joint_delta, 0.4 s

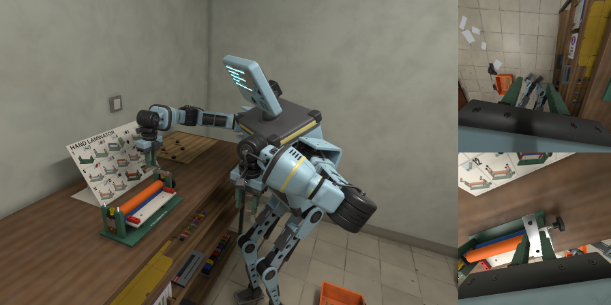R joints 122 22 -82 69 -89 101 100, 605 -150 179, 1 0 -100, -80 -60 0, 21. L joints 127 71 -75 123 107 -109 -94, 379 337 221, 0 0 -100, 51 -86 0, 48. Torso joints 415. Base. Camera 732 939 719, -39 -83 -41, -91 40 5

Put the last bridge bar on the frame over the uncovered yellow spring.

R501501500501500501501479 L500500500501501500501500 B566560529
